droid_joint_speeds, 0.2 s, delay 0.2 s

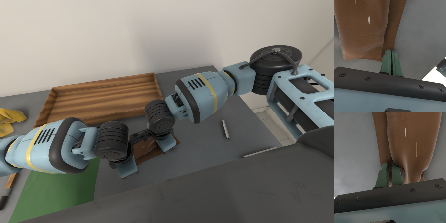R joints 110 21 -108 116 81 -74 -12, 362 -47 14, -1 1 -100, 94 33 0, 9. L joints 90 28 -90 127 69 -93 19, 320 74 13, 0 0 -100, -98 -19 0, 2. Torso joints 451. Base. Head -14 52. Camera 160 -19 499, 60 -15 -78, -25 -97 0

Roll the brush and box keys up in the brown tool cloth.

[-0.01, -0.02, 0.01, -0.04, 0.06, -0.02, -0.03, 1.00, 0.00, 0.00, 0.00, 0.00, 0.00, 0.00, 0.00, 0.97, 0.000, 0.000, 0.000, 0.00, 0.00, 0.00]
